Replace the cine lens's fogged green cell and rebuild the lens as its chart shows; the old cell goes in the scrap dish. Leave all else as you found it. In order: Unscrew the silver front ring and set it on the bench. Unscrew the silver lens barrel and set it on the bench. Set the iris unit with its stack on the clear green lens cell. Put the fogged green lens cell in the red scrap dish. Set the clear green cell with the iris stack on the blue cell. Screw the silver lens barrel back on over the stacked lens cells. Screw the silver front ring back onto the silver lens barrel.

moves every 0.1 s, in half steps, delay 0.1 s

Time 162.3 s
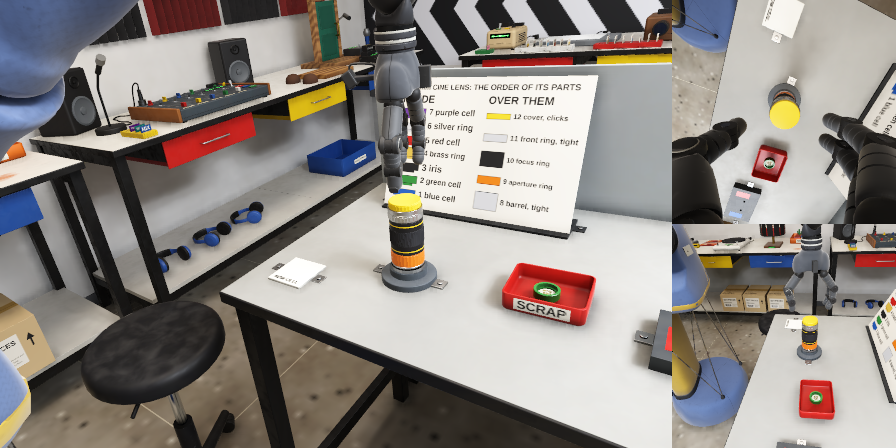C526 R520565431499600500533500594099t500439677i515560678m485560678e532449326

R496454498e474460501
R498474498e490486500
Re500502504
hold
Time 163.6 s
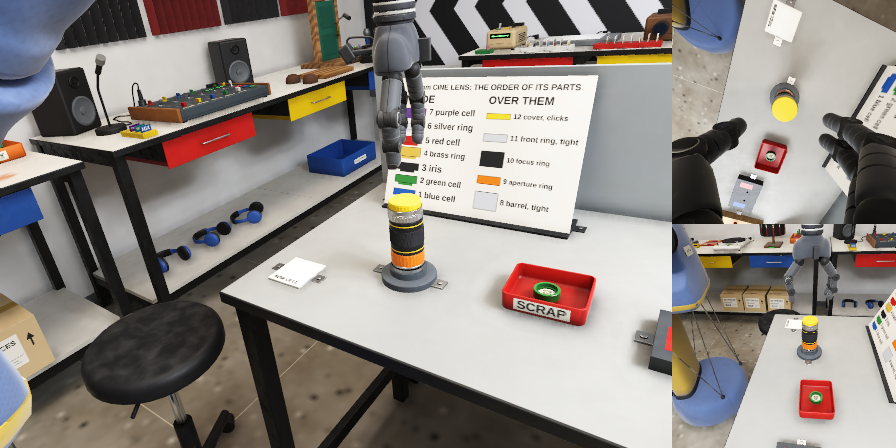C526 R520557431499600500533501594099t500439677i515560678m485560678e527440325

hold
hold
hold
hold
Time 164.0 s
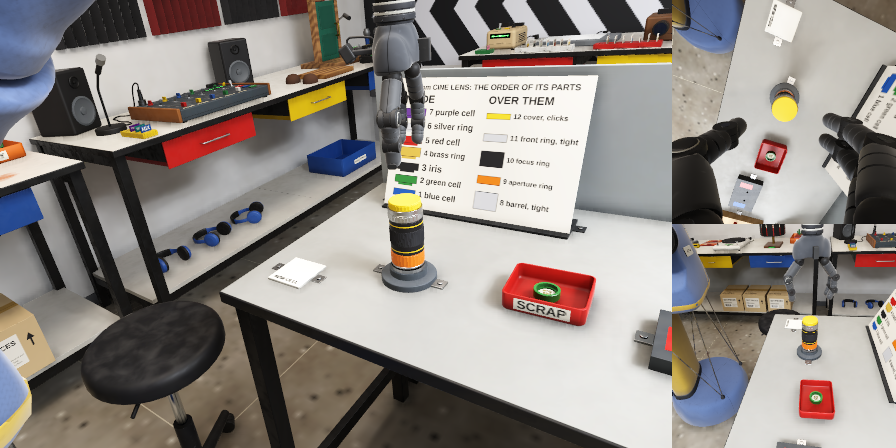C526 R520557431499600500533501594099t500439677i515560678m485560678e527440325

done
